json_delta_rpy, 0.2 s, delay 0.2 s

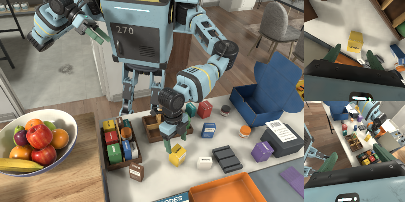R 351 -43 394, 8 81 -58, 91 18 38, 110. L 574 323 111, 13 20 -97, -86 52 -1, 79. Base. Camera 1069 342 786, -71 -18 -68, -25 97 1

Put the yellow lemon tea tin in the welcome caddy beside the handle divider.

{"left": {"position": {"x": 2.2, "y": 3.7, "z": -17.2}}}
